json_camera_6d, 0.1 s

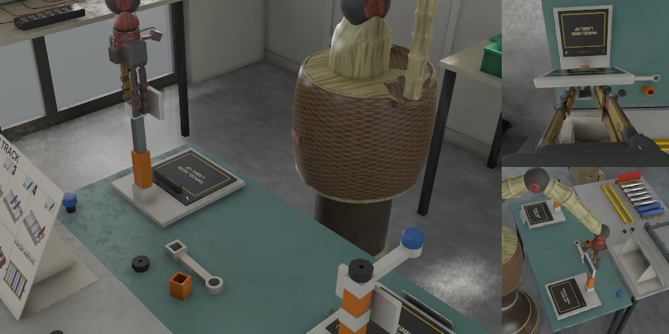R -298 -161 1585, 0 84 55, 68 41 -61, 39. Base. Camera 1050, 1 -84 -55
{"arm": {"position": [-0.298, -0.161, 1.585], "rotation": [0.735, -0.370, 0.568, 0.678, 0.407, -0.613], "gripper": 0.039}, "base": [0.000, 0.000, 0.000]}

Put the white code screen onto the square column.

{"arm": {"position": [-0.297, -0.146, 1.595], "rotation": [0.735, -0.371, 0.567, 0.678, 0.407, -0.613], "gripper": 0.030}, "base": [0.000, 0.000, 0.000]}
